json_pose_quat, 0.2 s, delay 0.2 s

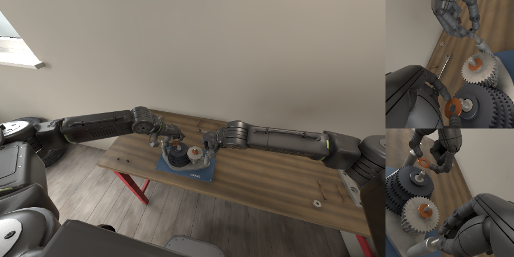R 464 33 961, 0 -1 -100, 72 70 0, 4, tips 13 30 105, 20 46 105, 5 48 105, -9 36 49, -19 35 44. L 466 180 952, 0 0 -100, -70 72 0, 12, tips 14 -21 91, 15 -55 92, 5 -38 54, -8 -36 48, -18 -35 44. Base. Camera 132 20 1425, 67 16 -72, 23 -97 0
{"right": {"position": [0.464, 0.033, 0.961], "rotation": [0.003, 0.388, 0.922, -0.002], "gripper": 0.004, "thumb": [0.013, 0.030, 0.105], "index": [0.020, 0.046, 0.105], "middle": [0.005, 0.048, 0.105], "ring": [-0.009, 0.036, 0.049], "little": [-0.019, 0.035, 0.044]}, "left": {"position": [0.466, 0.180, 0.952], "rotation": [0.000, 0.377, -0.926, 0.001], "gripper": 0.012, "thumb": [0.014, -0.021, 0.091], "index": [0.015, -0.055, 0.092], "middle": [0.005, -0.038, 0.054], "ring": [-0.008, -0.036, 0.048], "little": [-0.018, -0.035, 0.044]}, "base": [0.000, 0.000, 0.000]}

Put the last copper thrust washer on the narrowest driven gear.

{"right": {"position": [0.463, 0.032, 0.947], "gripper": 0.000, "thumb": [0.012, 0.038, 0.102], "index": [0.019, 0.042, 0.104], "middle": [0.006, 0.044, 0.103], "little": [-0.018, 0.035, 0.044]}, "left": {"position": [0.468, 0.167, 0.955], "gripper": 0.000, "thumb": [0.013, -0.025, 0.090], "index": [0.016, -0.049, 0.089], "little": [-0.017, -0.034, 0.045]}}
